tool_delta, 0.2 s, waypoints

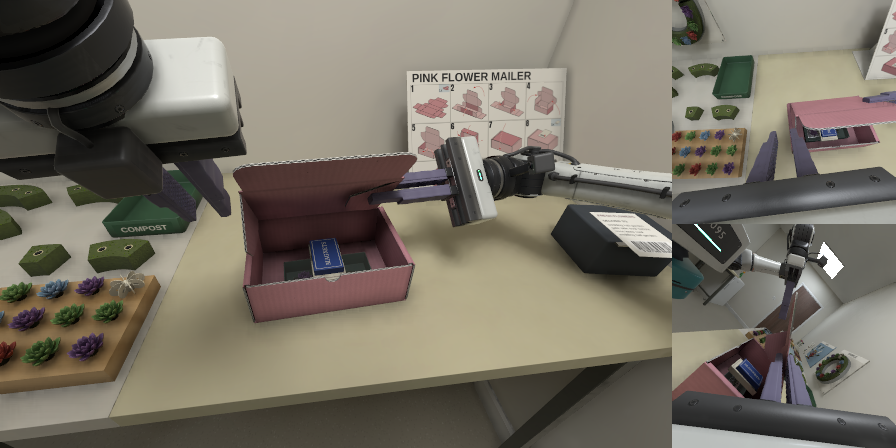R 59 209 352, -98 0 -22, -16 -66 74, 7. L -136 159 243, -9 82 57, 98 -3 21, 24. Base. Head -10 37. Camera 362, 0 60 80, 100 0 0

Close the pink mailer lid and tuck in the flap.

R500500500500500499493 L507488460501491501500 B500500500 E501500
